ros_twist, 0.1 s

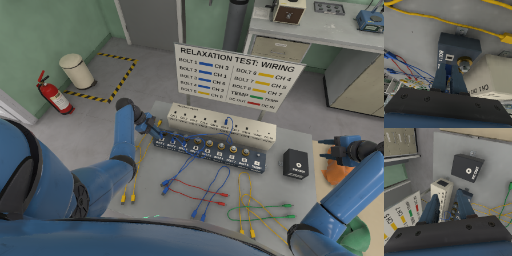R 527 -376 1123, 46 22 -86, -80 -32 -50, 40. L 513 311 935, 0 -56 -83, 100 0 0, 15. Base. Head 16 58. Camera 97 19 1750, 52 14 -84, 27 -96 0

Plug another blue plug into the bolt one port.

right_twist: {linear: {x: 0.000, y: 0.000, z: 0.000}, angular: {x: 0.00, y: 0.00, z: 0.00}}
right_gripper: {position: 0.040}
left_twist: {linear: {x: 0.003, y: 0.005, z: -0.025}, angular: {x: 0.00, y: 0.00, z: 0.00}}
left_gripper: {position: 0.000}
cmd_vel: {linear: {x: 0.000, y: 0.000}, angular: {z: 0.00}}
head: {pan: 0.00, tilt: 0.00}
